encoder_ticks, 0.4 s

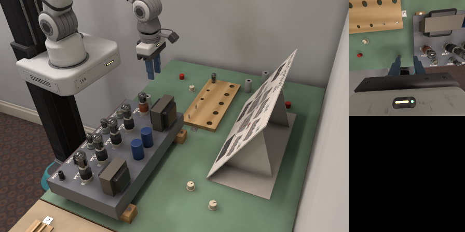R joints -1 18 119 -1 43 -7, 502 6 207, 1 -1 -100, 15 -99 1, 35. Torso joints 534. Base. Camera 1132 -745 795, -47 63 -62, 83 56 -6
2037,2251,3400,2041,2537,1969,35,534,0,0,2048

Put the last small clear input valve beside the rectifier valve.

1895,2312,3335,2046,2540,2108,35,534,0,0,2048
